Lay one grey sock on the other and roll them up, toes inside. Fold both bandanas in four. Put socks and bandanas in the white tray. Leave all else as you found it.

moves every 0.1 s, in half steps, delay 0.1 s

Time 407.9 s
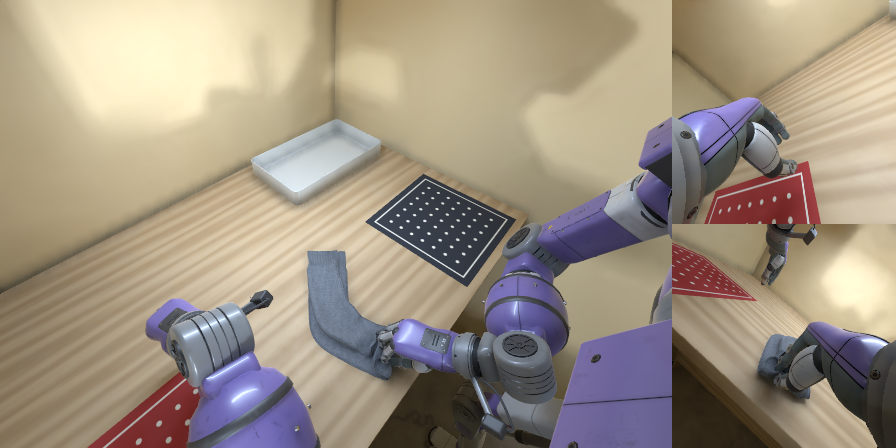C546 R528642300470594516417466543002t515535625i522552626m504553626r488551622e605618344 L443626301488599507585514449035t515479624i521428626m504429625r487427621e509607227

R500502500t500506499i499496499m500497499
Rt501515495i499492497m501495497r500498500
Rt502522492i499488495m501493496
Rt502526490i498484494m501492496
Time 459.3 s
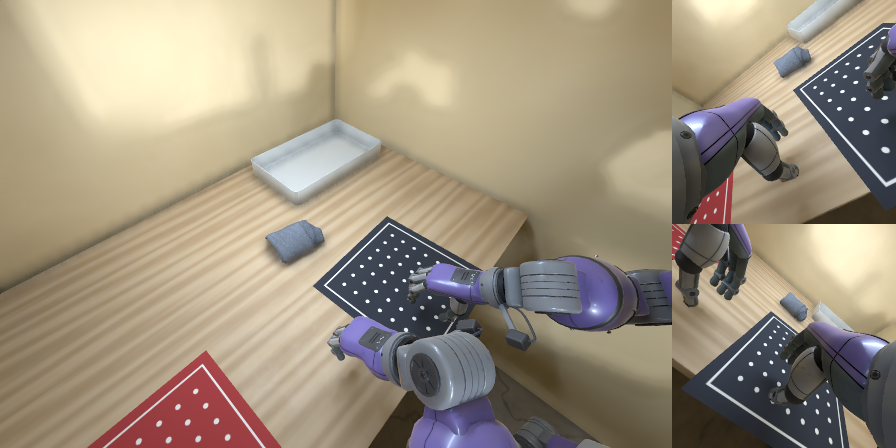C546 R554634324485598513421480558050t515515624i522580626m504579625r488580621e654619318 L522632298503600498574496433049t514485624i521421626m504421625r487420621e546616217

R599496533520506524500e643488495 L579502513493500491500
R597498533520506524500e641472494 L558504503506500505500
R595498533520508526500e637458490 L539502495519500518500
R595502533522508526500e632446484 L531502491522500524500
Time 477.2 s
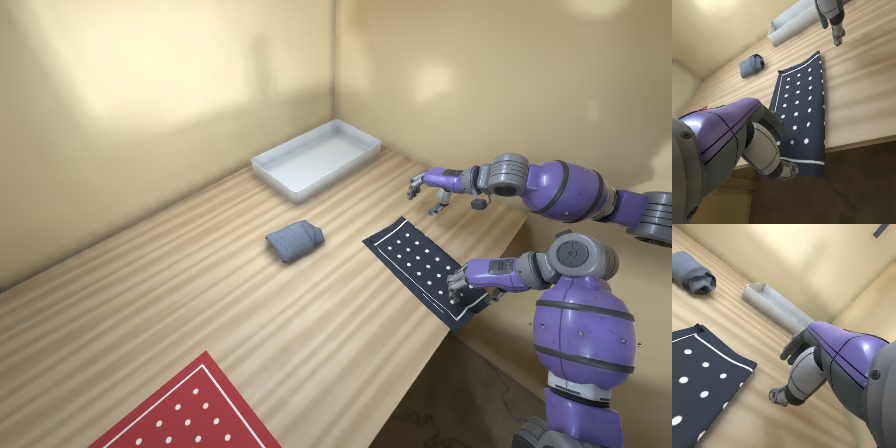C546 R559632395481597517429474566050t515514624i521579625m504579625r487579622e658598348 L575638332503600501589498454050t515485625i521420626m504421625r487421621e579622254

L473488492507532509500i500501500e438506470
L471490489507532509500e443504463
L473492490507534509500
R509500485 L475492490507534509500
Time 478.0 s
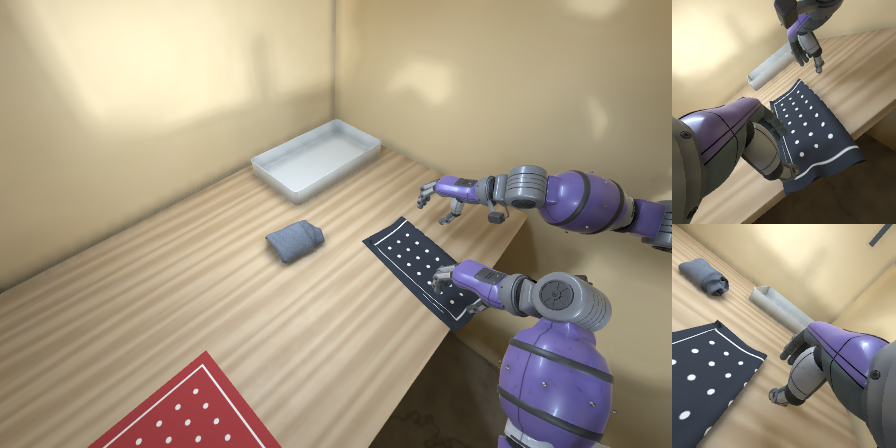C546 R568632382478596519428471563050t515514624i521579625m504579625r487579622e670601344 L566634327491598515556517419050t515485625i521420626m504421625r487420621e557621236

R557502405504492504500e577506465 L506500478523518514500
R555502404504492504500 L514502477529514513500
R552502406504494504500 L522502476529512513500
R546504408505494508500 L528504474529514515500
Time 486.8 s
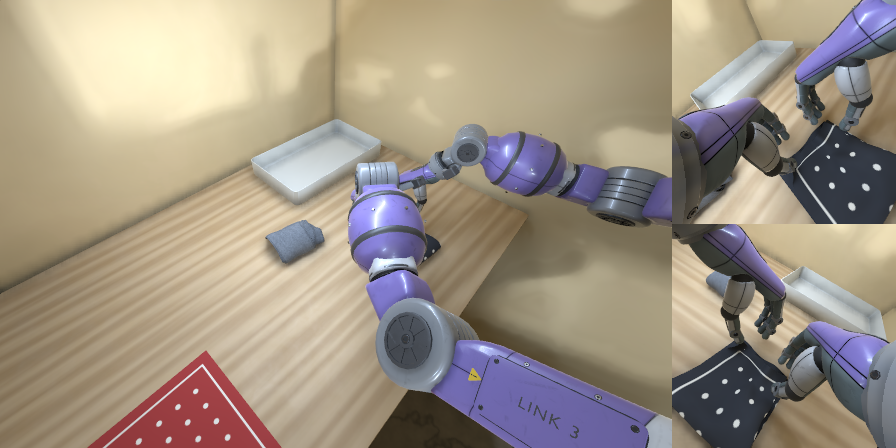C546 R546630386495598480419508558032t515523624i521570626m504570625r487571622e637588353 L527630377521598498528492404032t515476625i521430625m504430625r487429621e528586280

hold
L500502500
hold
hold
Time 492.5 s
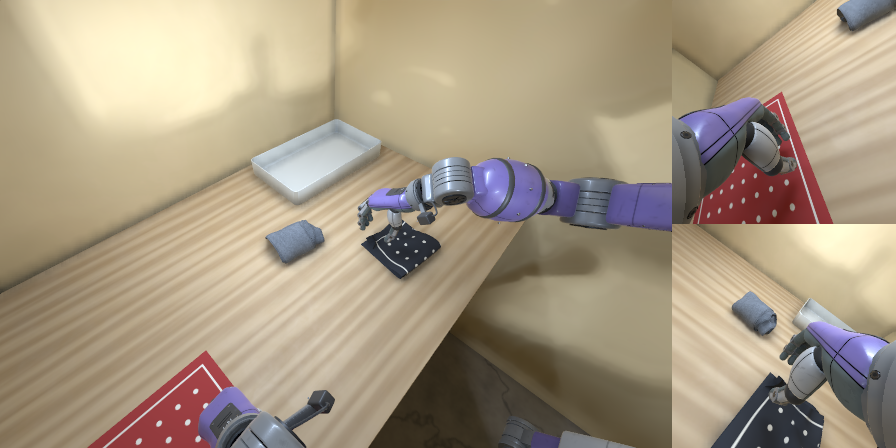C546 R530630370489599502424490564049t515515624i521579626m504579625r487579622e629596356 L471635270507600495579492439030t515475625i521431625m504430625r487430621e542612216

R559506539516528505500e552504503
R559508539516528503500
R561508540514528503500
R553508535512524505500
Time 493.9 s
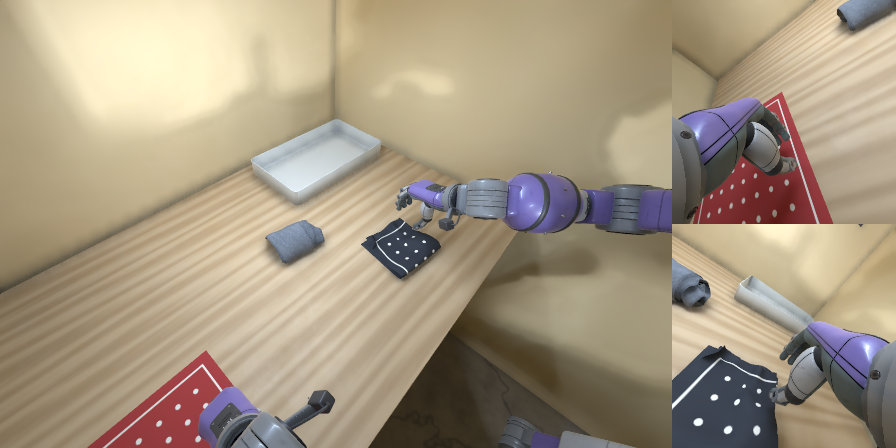C546 R549632384486597522448474581049t515515624i521579626m504579625r487579622e645598355 L471637270507600495579492439030t515475625i521431625m504430625r487430621e542612216

L496536496
L496526498
L498508500
hold
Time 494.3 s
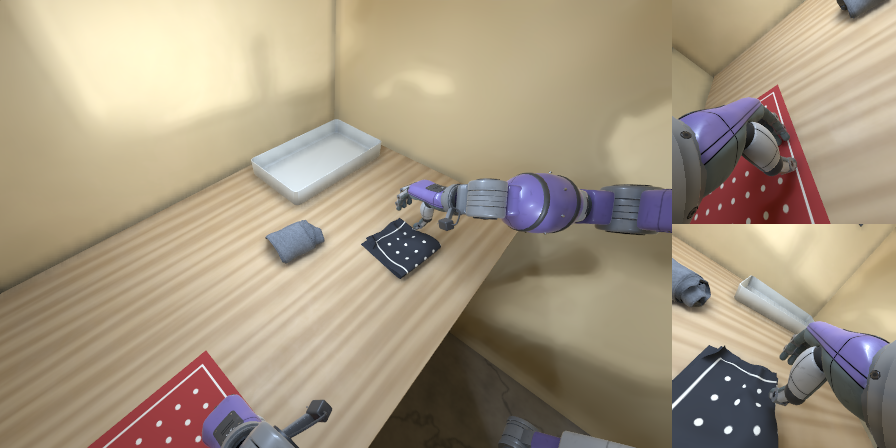C546 R549632384486597522448474581049t515515624i521579626m504579625r487579622e645598355 L470643270507600495579492439030t515475625i521431625m504430625r487430621e543613215

L500502500
L515504511
L539504532
L558506547
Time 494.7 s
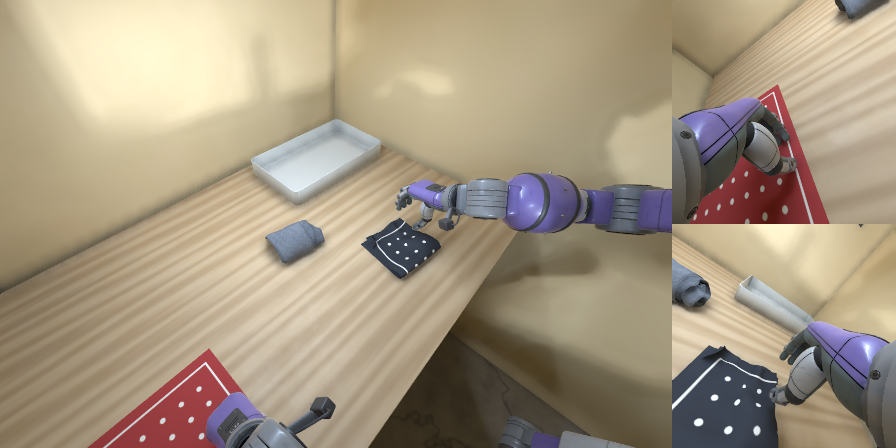C546 R549632383486597522448474581049t515515624i521579626m504579625r487579622e645598355 L474643273506600495579492439030t515475625i521431625m504430625r487430621e546614216

L565504556
L569504558
L571504559
L569504556i500498500
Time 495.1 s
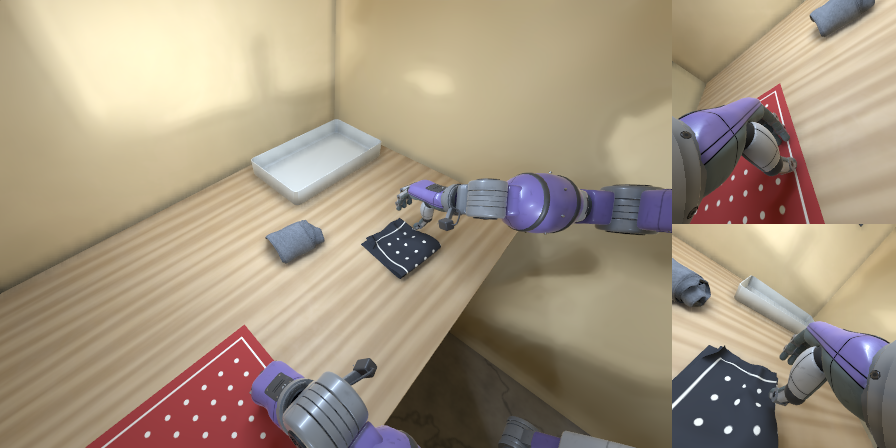C546 R549632383486597522448474581049t515515624i521579626m504579625r487579622e645598355 L488643285506600495579492440029t515475625i521432625m504430625r487430621e553617222

L569504558
L571504559i500498501
L571504559
L569504558498502498500
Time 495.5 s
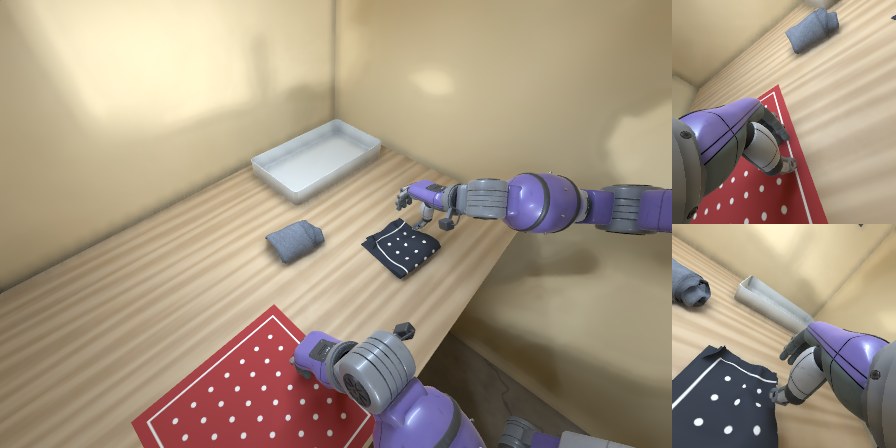C546 R549632383486597522448474581049t515515624i521579626m504579625r487579622e645598355 L503643298506600495579492440030t515475625i521431625m504431625r487430621e560620229

L571506559
L569506556i501498500
L571506559
L569504558
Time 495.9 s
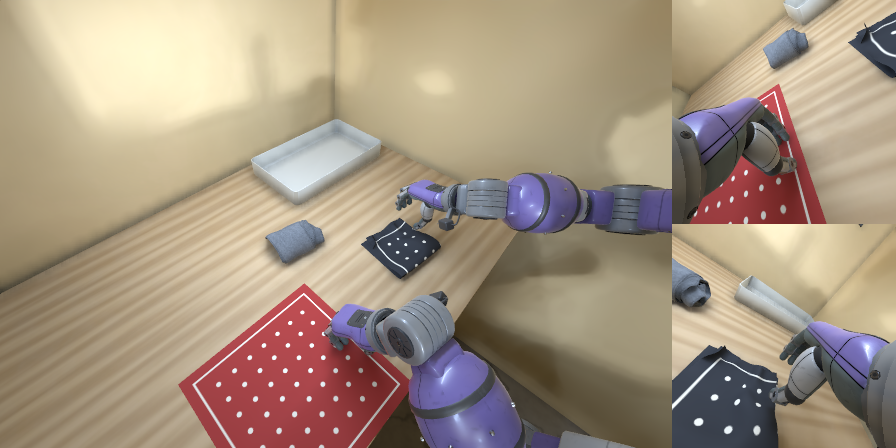C546 R549632383486597522448474581049t515515624i521579626m504579625r487579622e645598355 L517643310506600495579492439030t515475625i521431625m504431625r487430621e567620237

L571504559
L571504559
L571504559
L569504556
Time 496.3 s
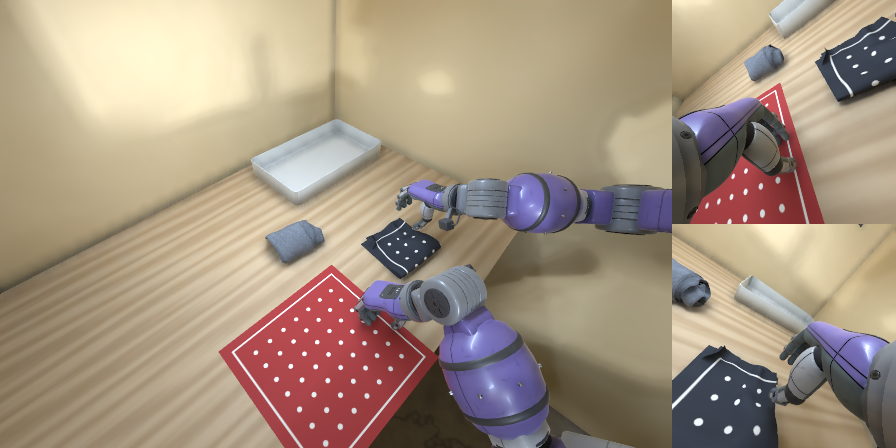C546 R549632383486597522448474581049t515515624i521579626m504579625r487579622e645598355 L532643323506600494579492439030t515475625i521430625m504431625r487430621e575619245

L564504552i500499501
L547504538
L524504520
hold
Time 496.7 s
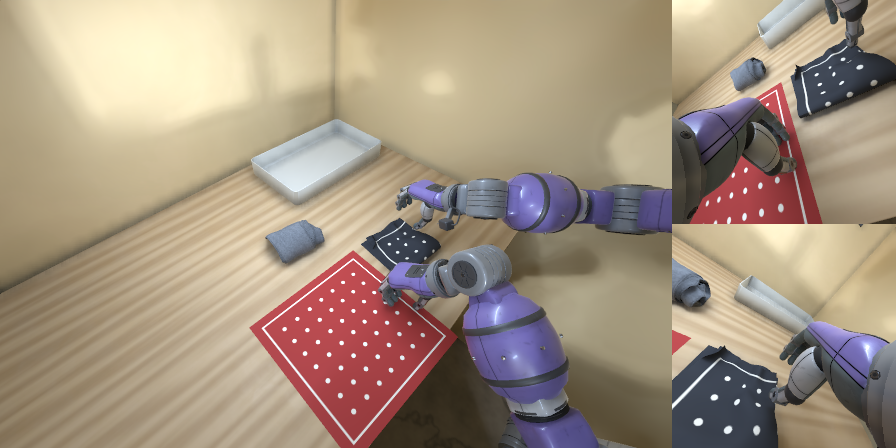C546 R549632384486597522448474581049t515515624i521579626m504579625r487579622e645598355 L542643331506600494579492439030t515475625i521431626m504431625r487430621e580617251

hold
hold
L498486496e482500496
R500500496 L493468487502500500500e463502489
R503500470500496500500 L479466466509502511500i500500499e450514453
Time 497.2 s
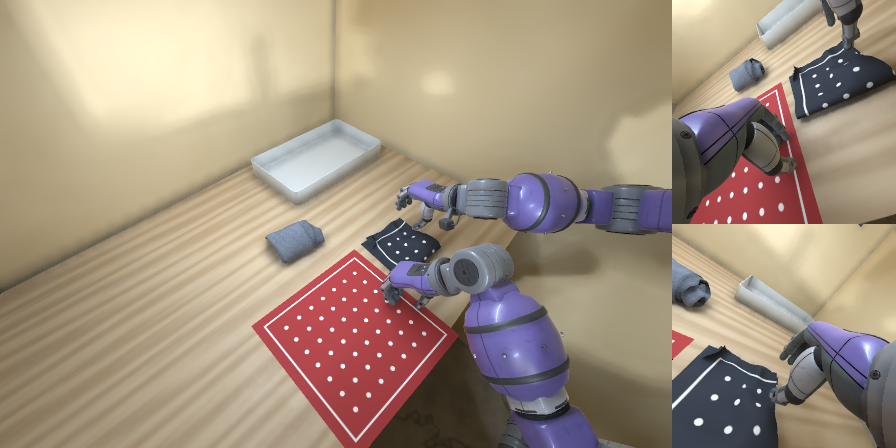C546 R549632384486597522448474581049t515515624i521579626m504579625r487579622e645598355 L542640331506600495579492439030t515475625i521430626m504431625r487430621e576617250

R507500438500492500500 L467478441516504520500i500501499e442522410
R512498413500490500500 L459486424520506524500e426518379
R513498401500488498500 L455490420522506524500e422504365
R513500401500486498500 L457494420522506524500e448496367
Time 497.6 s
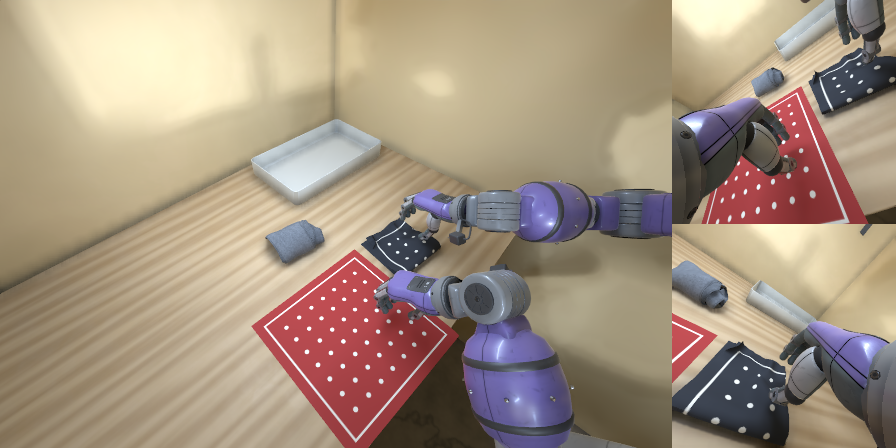C546 R551631369485597521443474578049t515515624i521579626m504579625r487580622e647601352 L534636318491599507577512437030t515475625i521430625m504431625r487430621e561620226

R515500399500486500500 L457494420522506524500e473492369
R515500401500488500500 L458496430516504520500
R513498399500488500500e494522475 L457498438511502513500
R513498399500486498500 L458502454500494498500
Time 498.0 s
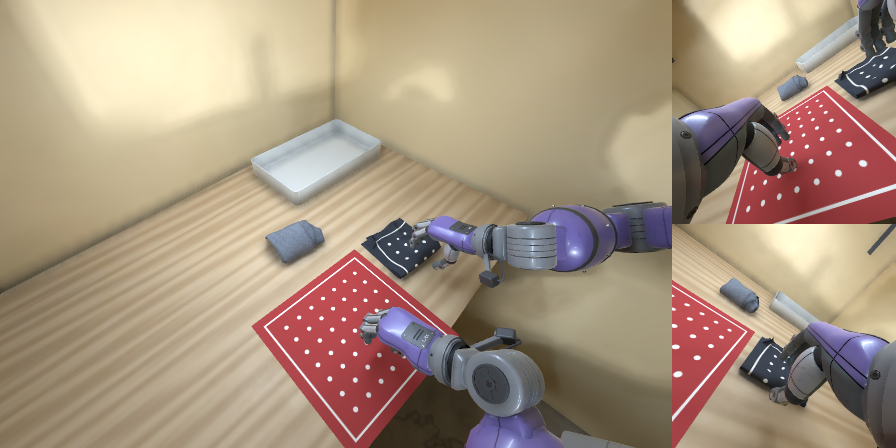C546 R554631347482596520436474572049t515515624i521579626m504579625r487580622e648605347 L524634302476595522571532437030t515475625i521430625m504431625r487430621e557617201

R515500401500486500500 L461504466487486483500
R518504415504488504500 L464506471482484476500
R518506427507490511500 L464504473482484474500
R520508437515490517500e526512474 L462506473482484476500
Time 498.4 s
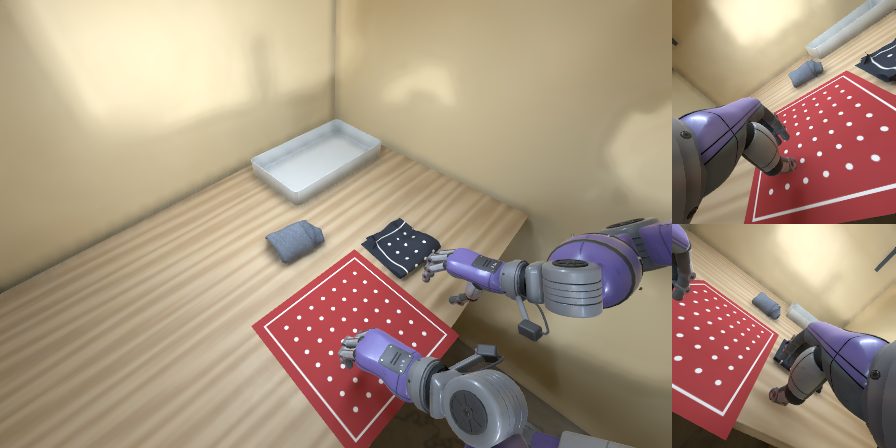C546 R558631327478595520430470565049t515515624i521579626m504579625r487580622e649611339 L516635294487598512579518442030t515475625i521430625m504431625r487430621e552616203

R521510444520490522500e536508477 L462508473482482476500
R523512446520490526500e540508475 L464508473482484476500
R523514446520490526500e538506475 L466506475484486478500
R523512448520490524500e532506477 L479502486489492487500
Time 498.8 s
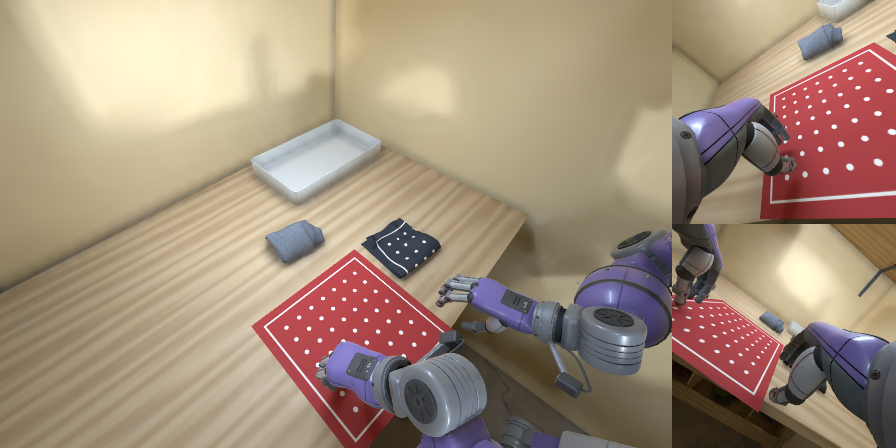C546 R562633314460586531432450554049t515515624i521579626m504579625r487580622e657613334 L509637287504600499587496451030t515475625i521430625m504431625r487430621e546614208

R520510456518492522500 L492500497
R512508473511494515500 L500502500
R505502490
R500500500
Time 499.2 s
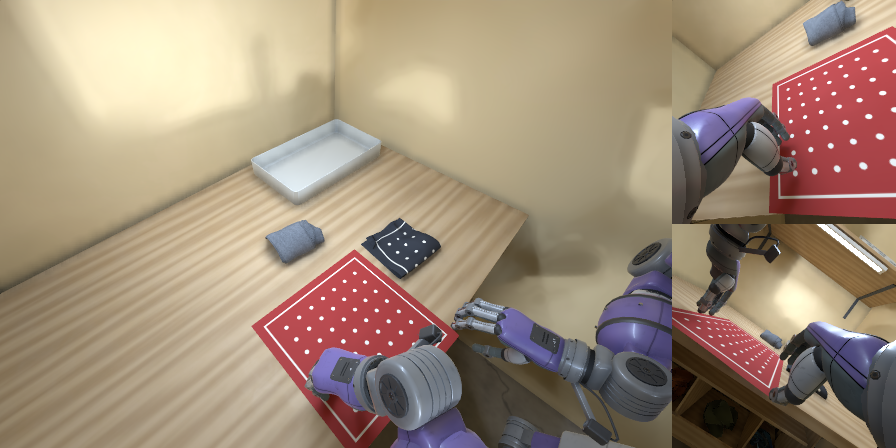C546 R565634306447577537437436544049t515515624i521579626m504579625r487580622e661613331 L507637286508600496588491453030t515475625i521430625m504431625r487430621e545613209

hold
hold
hold
L500506500
L500516500500498500500
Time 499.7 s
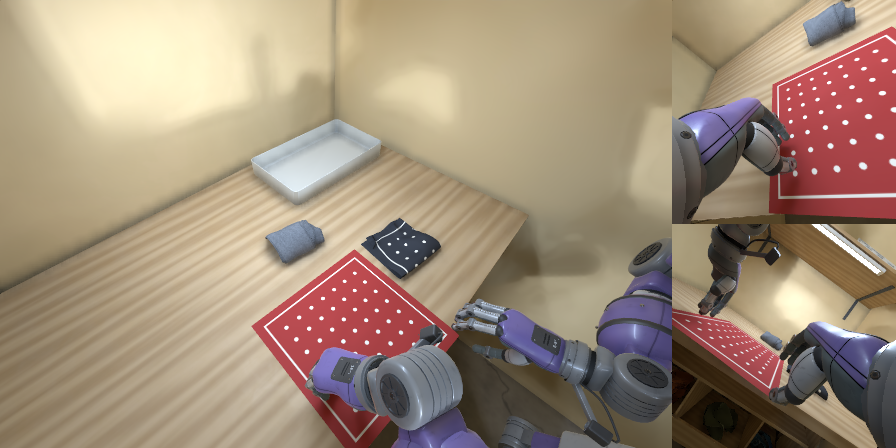C546 R565634307447577537437436544049t515515624i521579626m504579625r487580622e661613331 L507638286508600496588491453030t515475625i521430625m504431625r487430621e546613209

L500524500
L502526500
L502522500502500500500
L500512500
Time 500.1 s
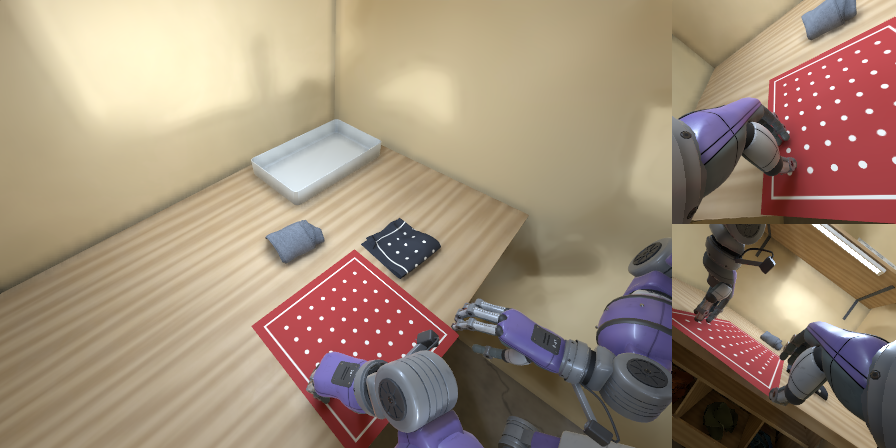C546 R565634307448577537437436544049t515515624i521579626m504579625r487580622e661613331 L507643286508600496588491454030t515475625i521430625m504431625r487430621e548614208

L500506498
hold
L504506496
L509504491
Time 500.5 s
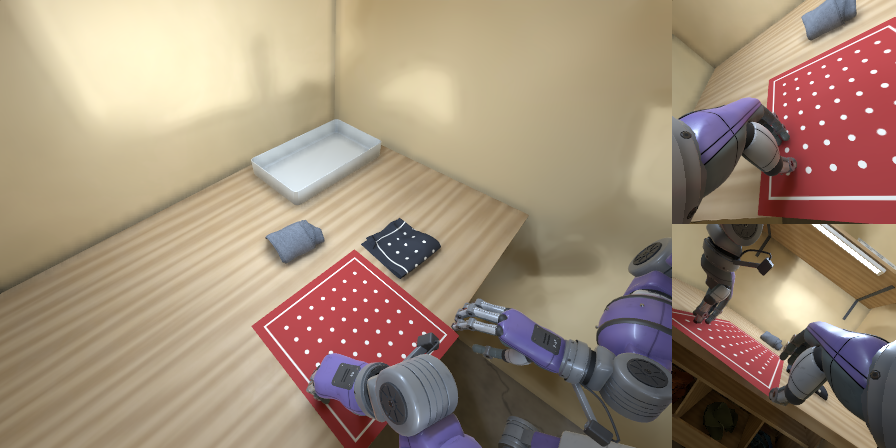C546 R565634307448577537437436544049t515515624i521579626m504579625r487580622e661613331 L507643286507600497589492454030t515475625i521431625m504431625r487430621e548615207

L513504487i500500501
L515504485m501500501
L511504487
hold
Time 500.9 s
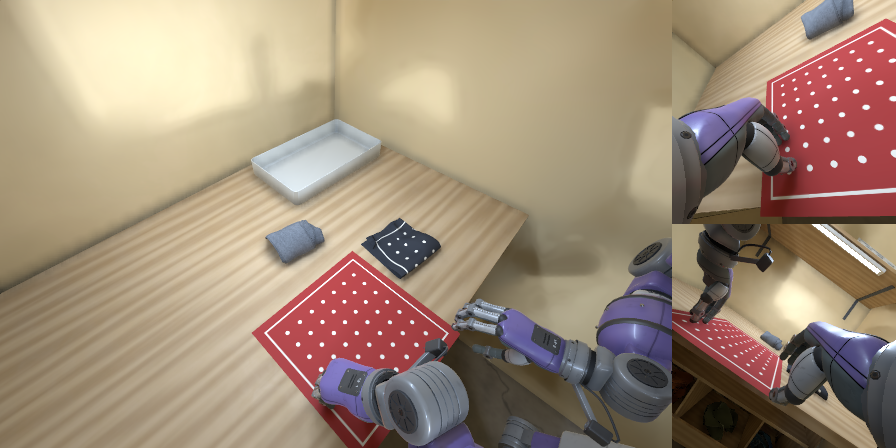C546 R565634307448577537437436544049t515515624i521579626m504579625r487580622e661613331 L510643284507600497588492454030t515475625i521430626m504431626r487430621e550615204

hold
L502506498m499500499
hold
L500490498
L503472494
L503464488501500506500t500505500i500496500m500495501r500495500
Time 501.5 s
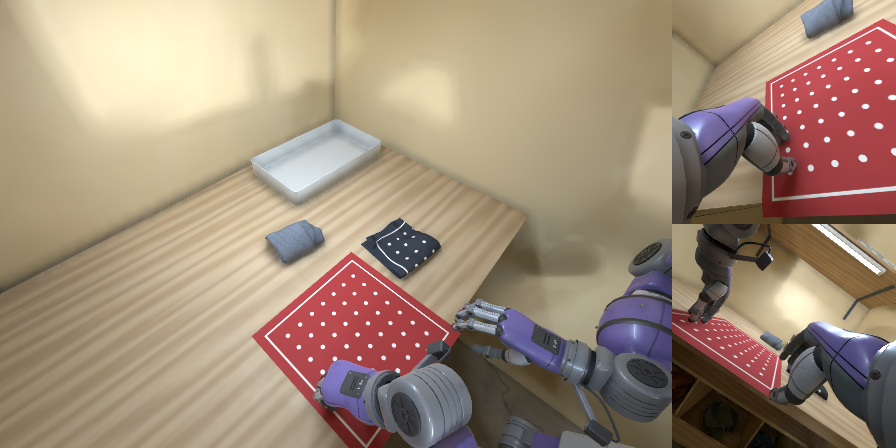C546 R565634307448577537437436544049t515515624i521579626m504579625r487580622e661613331 L510641283508600497588492454030t515475625i521431626m504431625r487430621e549614205

L506474482509500517500t500510500i500490500m500490501r500490500
L508480477514500525500m500491500
L509484471515500531500
L513490469515500531500
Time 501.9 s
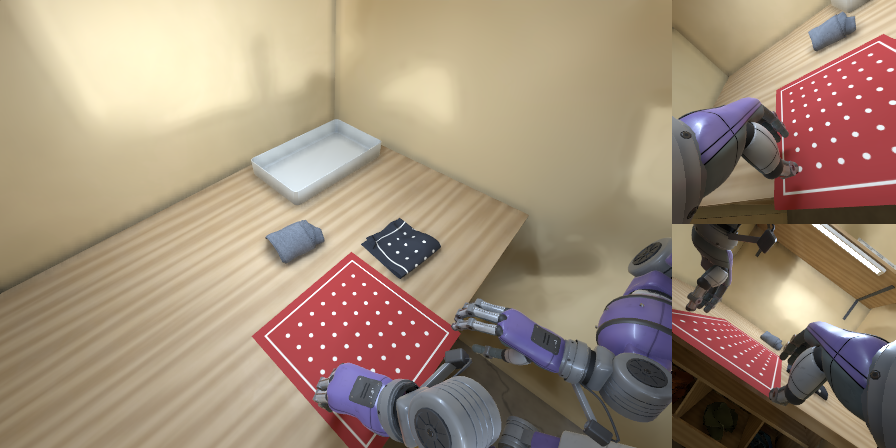C546 R565634307448577537437436544049t515515624i521579626m504579625r487580622e661613331 L511635279493600504589508454048t515484625i521421626m504421625r487421621e554614194

L517494467515500531500
L521498464515500531500
L524500460515500529500
L530502456515500531500e565472425
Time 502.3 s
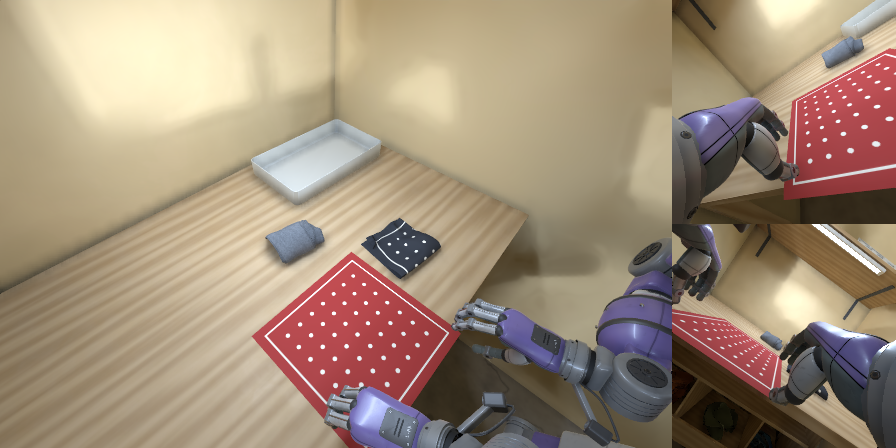C546 R565634307447577537437436544049t515515624i521579626m504579625r487580622e661613331 L514634272470594515584534457050t515485625i521421626m504421625r487420621e566611179

L534504455515500531500
L536506455517500530500
L532506457515500529500
L525506468510500523500
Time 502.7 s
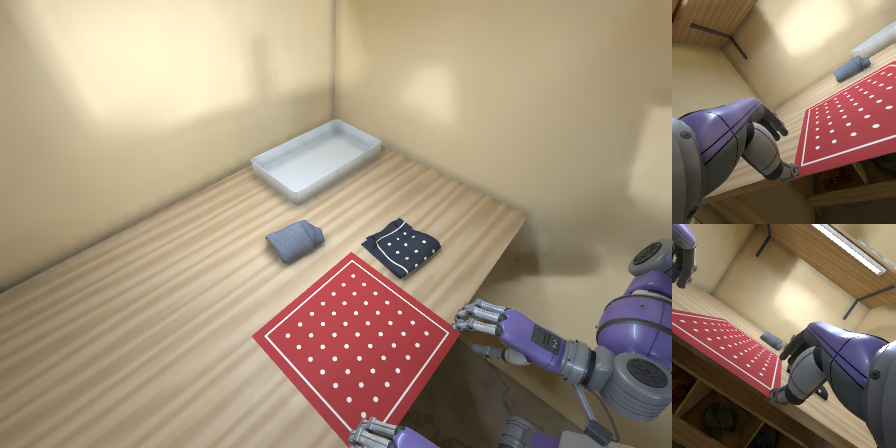C546 R565634307447577537437436544049t515515624i521579626m504579625r487580622e661613331 L521634263449582526573557462050t515485625i521421626m504421625r487420621e583604166

L511504485505500510500
hold
L498502500
hold
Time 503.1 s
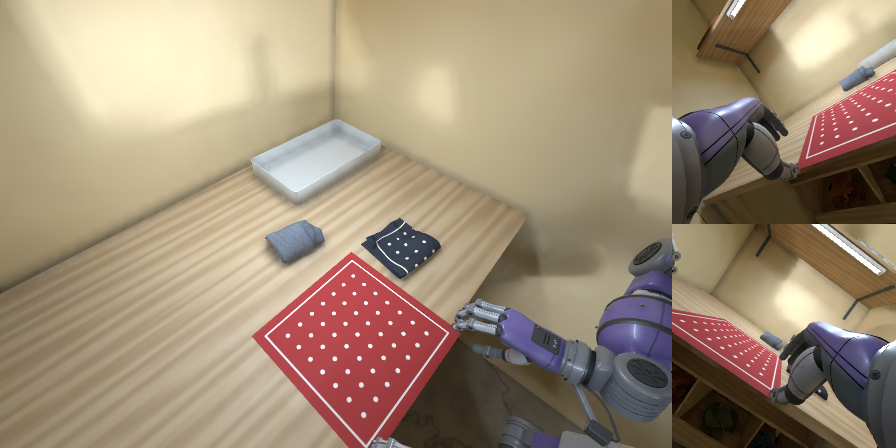C546 R565634307448577537437436544049t515515624i521579626m504579625r487580622e661613331 L523634260443577529568564464050t515485625i521421626m504421625r487420621e587602164

R500512500 L498512500
R496534502 L494534501
R492550503 L490552503
R490556505 L488558505e498516518
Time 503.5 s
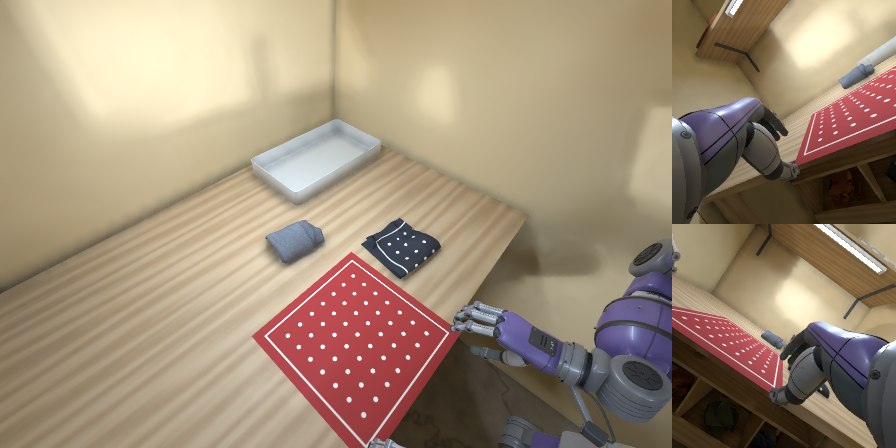C546 R564639307447577537437436544049t515515624i521579626m504579625r487580622e660614330 L522639260443577529568564464050t515485625i521421626m504421625r487420621e588604166

R487546509 L485546509
R481528514 L480530516
R478512520 L476512520
R476504522 L476504522
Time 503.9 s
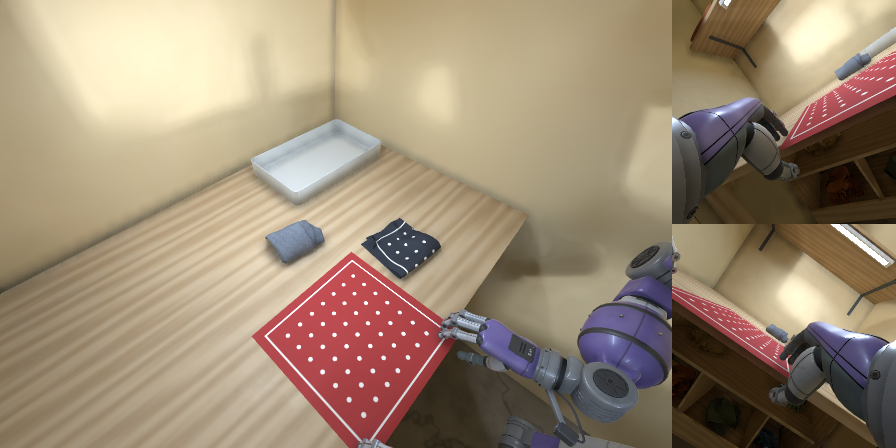C546 R561647309447577537437436544049t515515624i521579626m504579625r487580622e658614330 L518648263443577529568564464050t515485625i521421626m504421625r487420621e586608171

R480500518t500506500i500494500m500495500r500495500e485498515 L480500518t500493500i500506500m500505500r500505500
R487498511 L489498513
R495496506t500506500i500493499m500495500r500495500 L495496506t500494499i500507499m500505500r500505500
R502494500t500504500i500493499m500495500r500494500 L500494500t500495499i500507499m500505500r500504500
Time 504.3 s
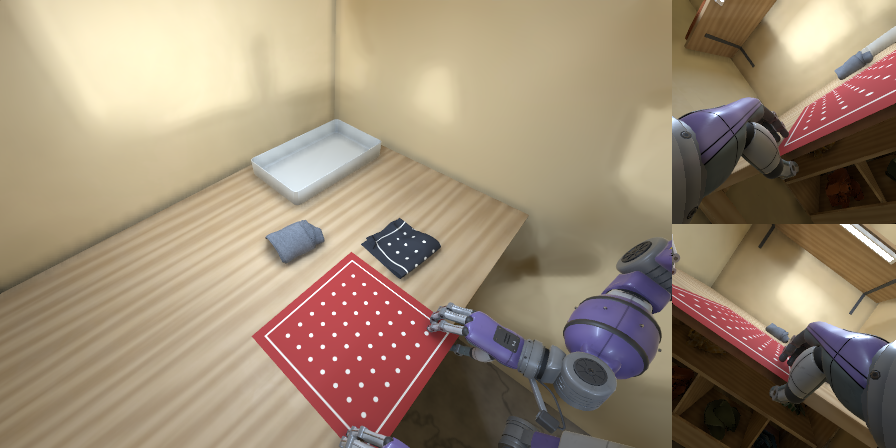C546 R557648313448577537437436544039t515520624i521573626m504575625r487575622e656614332 L515648266443577529568564464039t515479625i521426626m504425625r487425621e584610174

R504494496t500504500i500494500m500495500r500494500 L502494496t500496500i500506500m500505500r500504500
R504496496t500504500m500495500r500494500 L504494496i500504500m500505500r500504500
R504496498t500504500i500496500m500495500r500494500 L504494498t500498500i500505500m500505500r500504500
R504494498t500504500i500494500m500495500r500494500 L504496498t500496500i500505500m500505500r500504500
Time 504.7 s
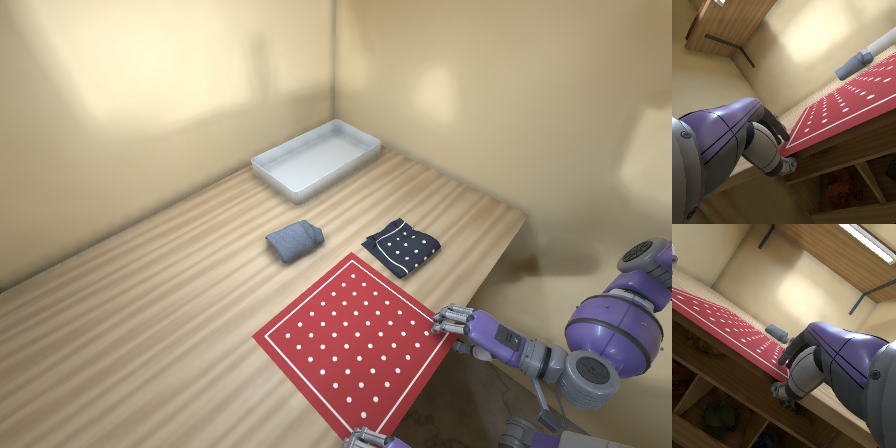C546 R558646312448577537437436544028t515525624i521567626m504569625r487568622e656614332 L515646266443577529568564464028t515475624i521433625m504431625r487430621e584610173

R502494496t500504500m500495500r500494500 L504496498i500505500m500505500r500504500
R502496496t500505500i500495500m500495500r500494500 L504496498t500496500i500505500m500505500r500504500
R504496498t500505500i500494500m500495500r500494500 L504494498t500496500i500505500m500505500r500504500
R504494498t500505500i500494500m500495500r500494500 L504494498t500496500i500505500m500505500r500504500
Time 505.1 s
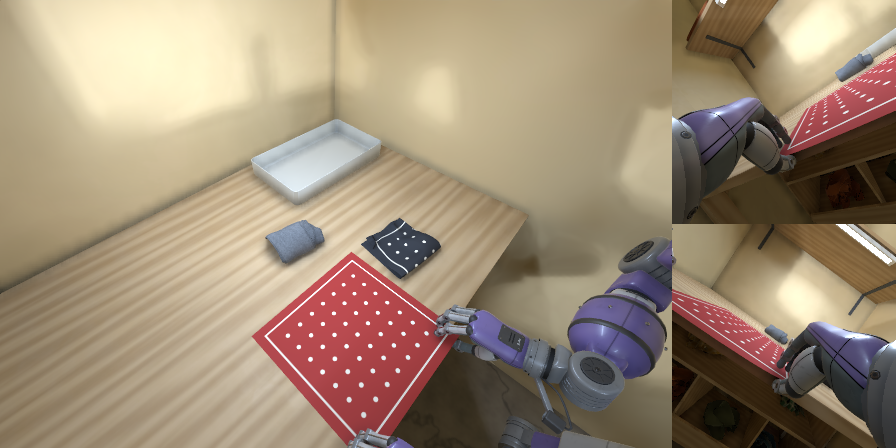C546 R558645312447577537437436544016t515530624i521560626m504562625r487560622e657614332 L516645265443577529568564464017t515471624i521440625m504438625r487435621e585609172

R504494498t500505500i500494500m500495500r500494500 L504494498t500496500i500505500m500505500r500504500
R504496496t500505500i500494500m500495500r500494500 L504496498t499496500i500506500m500505500r500504500
R504496496t500505500i500495500m500494500 L504496498t499496500i500506500m500505500r500504500
R502494498t500505500m500494500 L504494498t500496500m500505500r500504500
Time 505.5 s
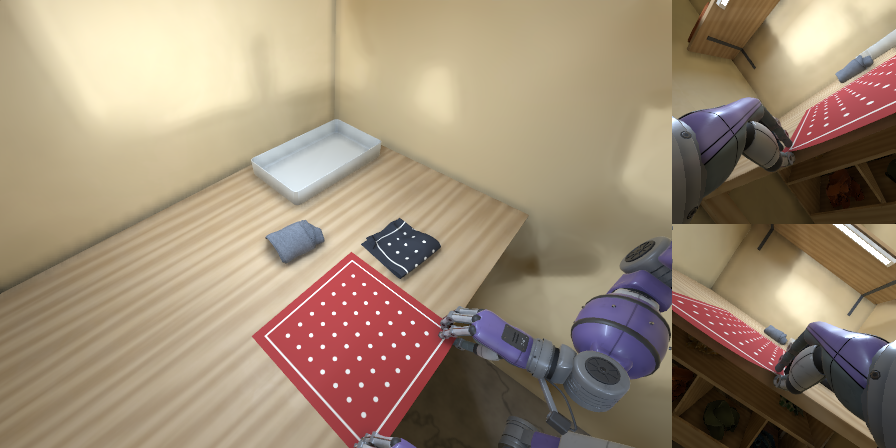C546 R559644311448577537437436544003t515536625i522553626m504556626r487552622e658614332 L517644265443577529568564464006t515466624i521446626m504444625r487440621e585609171

R502494498t500505500i500495499m500494500r500495499 L504494498t500496500m500505500r500504500
R504496498t500506500m500494500 L504496498t500495500i500505499m500506500r500504500
R504496498t500507499i499495498 L502496498t500495500m500506500r500504500
Rt500507499i499497499m500498499 Lt500495500r500504500
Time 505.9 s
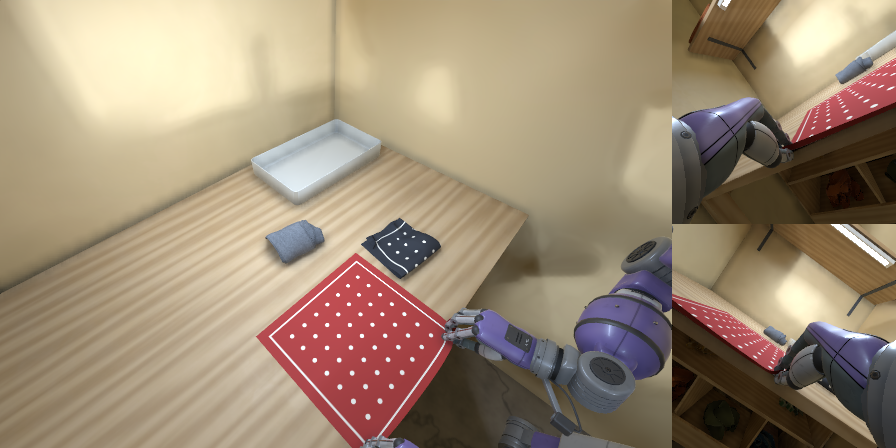C546 R560643311448577537437436544000t514538626i522551626m504549626r487547621e658614332 L518643265443577529568564464000t515462625i522450626m504451626r487445621e585608171

Rt501509497i499495498m500497498 L500500500t500493499r500505500
Rt502513495i499492497m501495497 Lt501493498i499504499m501502499r500506500
Rt502516494i499490496m501494497 Lt501488496i499507497m501504498
Lt501485494i499509496m501505497
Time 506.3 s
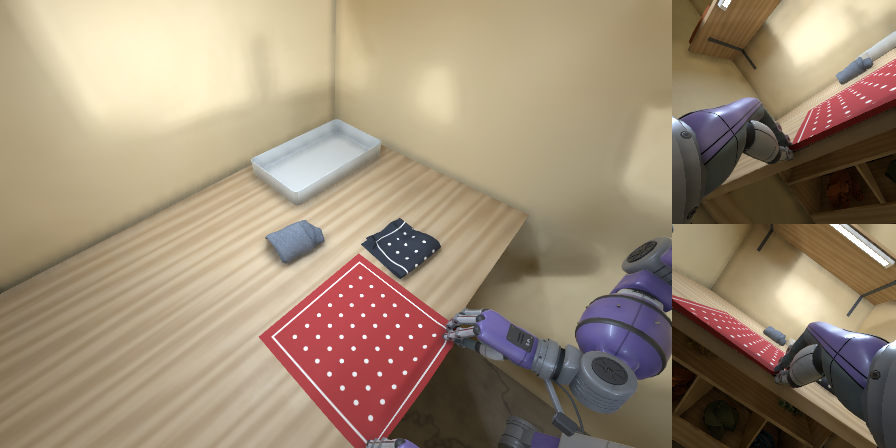C546 R560643311448577537437436544000t514539625i522551626m504549626r487547621e658614332 L518643265443577529568564464000t515461625i521450625m504452626r487452622e586608171

hold
Lt501486495
hold
R493488505496500496500 L492486505498500496500
R480464518491500487500 L478462516493498485500e449502508
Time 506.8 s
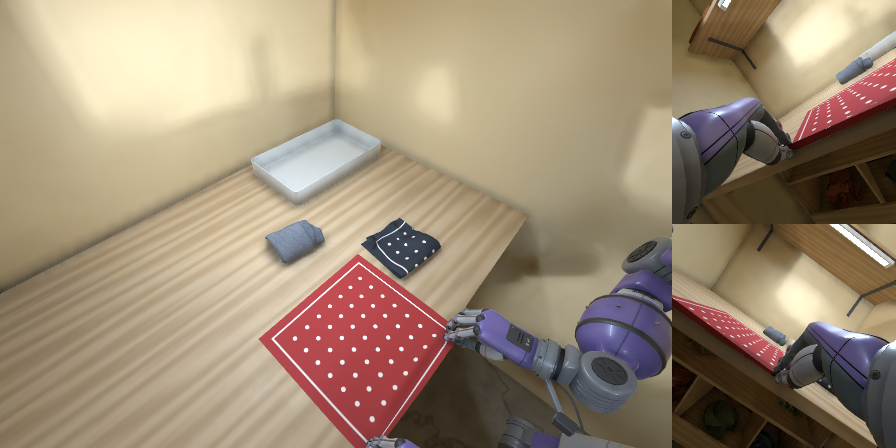C546 R560643311448577537437436544000t514539625i522550626m504549626r487547621e658613332 L518643265444577529569563464000t515460625i523450625m504453626r487453621e584608171

R467444531486500479500 L465444529488498477500e416508521
R458436540482500472500e445492535 L458438540485500471500e398512541
R450436546481500470500e426488538 L452436548485502469500e388516566
R443442551480500472500e418484537 L445442553485502469500e388512586
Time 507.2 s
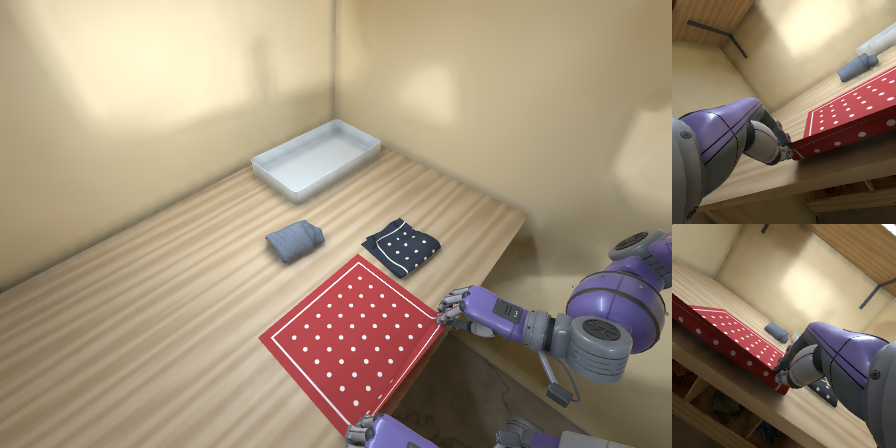C546 R553631318462588528428453551000t514539625i523550626m504549626r487547621e646611339 L510631271458588521579547460000t515460625i523450625m504453626r487453621e563611180

R437454557478500472500e415478535 L439454559483502468500
R434466562478500472500t502515495e415470533 L432466564483502470500
R430478566478500472500e417466529 L428478568485500469500
R430494566480498472500 L428492570485500469500
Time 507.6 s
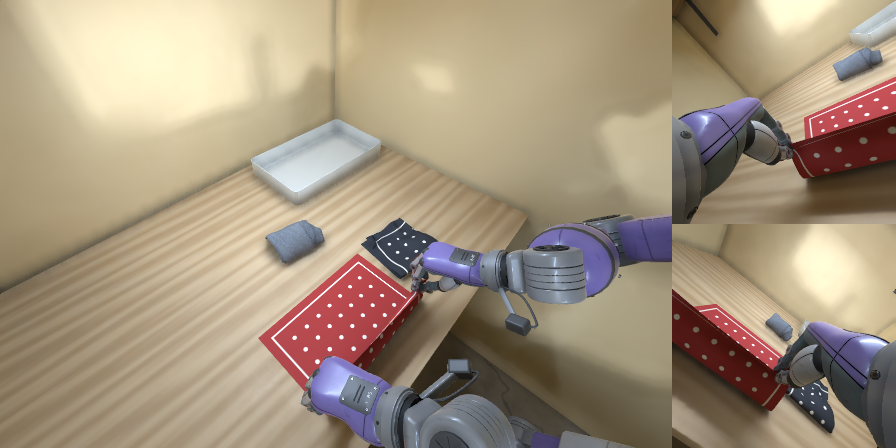C546 R539622330482598513420478556000t514540625i523550626m504549626r487547621e628605346 L497622284481598509586522455000t515460625i523450625m504453626r487453621e542610204

R430508564480498472500 L428506568485500471500
R430524564478500472500 L428520566485500471500
R439536557480500474500 L437532559487500471500
R447544550482500476500 L445540551488500475500
